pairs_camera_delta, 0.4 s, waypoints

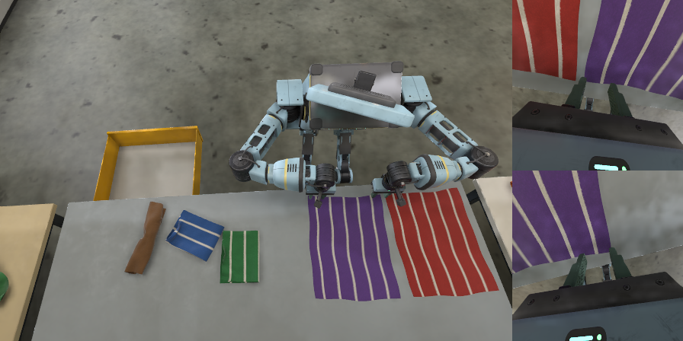R 257 109 1201, 5 43 90, -100 -1 6, 42. L 520 102 1189, 6 44 90, -100 2 5, 41. Base. Camera 2000, -5 -45 -89

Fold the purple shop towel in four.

R: position x=+4 y=+11 z=+44 grip=+1 | L: position x=-1 y=+10 z=+44 rotation rx=+0.1 ry=+0.0 rz=+0.0 | base forward=+0 left=+0 turn_left=+0.0
